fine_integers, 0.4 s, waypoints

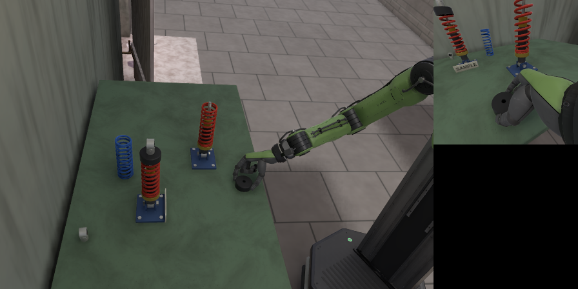R 517 -360 22, 55 26 -79, 42 -91 -1, 34, tips 15 13 124, 15 79 125, 6 44 64, -10 42 56. Base. Camera 1123 253 916, -46 -60 -66, -85 52 11
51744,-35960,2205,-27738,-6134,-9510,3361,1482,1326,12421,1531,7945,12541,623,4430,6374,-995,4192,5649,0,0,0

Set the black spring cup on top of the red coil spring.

52554,-38073,9297,-28550,-4025,-9806,1835,1591,2887,12225,1611,6491,12337,623,4419,6356,-991,4092,5768,21,0,-1
